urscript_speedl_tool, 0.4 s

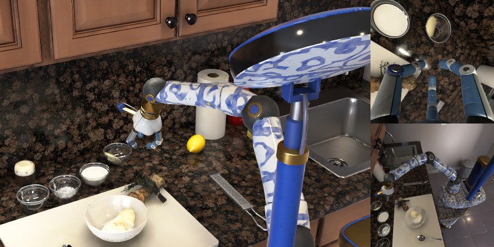R -108 964 1679, -19 89 41, 76 -13 63, 34, tips 0 -25 146, 21 12 146, -22 12 147. Camera 1100, 1 47 88, 100 -3 0

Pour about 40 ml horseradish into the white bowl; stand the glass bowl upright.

halt
